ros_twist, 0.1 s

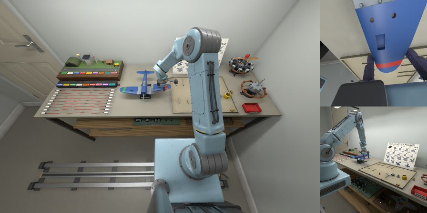R 554 151 97, 0 -11 -99, 100 6 0, 66. Base. Camera 9 184 722, 53 0 -85, -1 -100 0

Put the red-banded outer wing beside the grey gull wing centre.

twist: {linear: {x: -0.034, y: 0.042, z: -0.020}, angular: {x: 0.00, y: 0.00, z: 0.00}}
gripper: {position: 0.056}
cmd_vel: {linear: {x: 0.000, y: 0.000}, angular: {z: 0.00}}
